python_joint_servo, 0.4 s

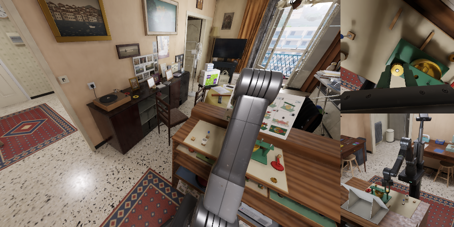R joints -7 43 71 0 66 149, 632 3 137, 0 0 -100, 61 -79 0, 27. Torso joints 513. Base. Camera -95 51 687, 68 47 -57, 57 -82 0
arm.servo_j([-0.118, 0.756, 1.238, 0.002, 1.146, 2.598])
arm.gripper.move(0.027)
torso.move(0.513)
base.move(0.000, 0.000, 0.000)

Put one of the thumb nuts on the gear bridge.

arm.servo_j([-0.117, 0.757, 1.243, 0.003, 1.139, 2.849])
arm.gripper.move(0.036)
